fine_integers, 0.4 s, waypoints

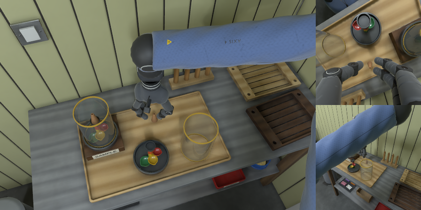R 471 -761 145, -1 1 -100, 100 -1 -1, 27, tips 0 -25 176, 15 25 178, -15 24 178. Base. Camera 332 -295 982, 13 -51 -85, -97 -23 -1
47126,-76122,14510,-22169,-22038,-60,2729,0,-2495,17648,1517,2541,17805,-1517,2428,17797,0,0,0

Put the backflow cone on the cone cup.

48001,-80794,10210,-22390,-22028,49,2608,0,-2503,17624,1517,2341,17805,-1517,2384,17789,1,-1,2
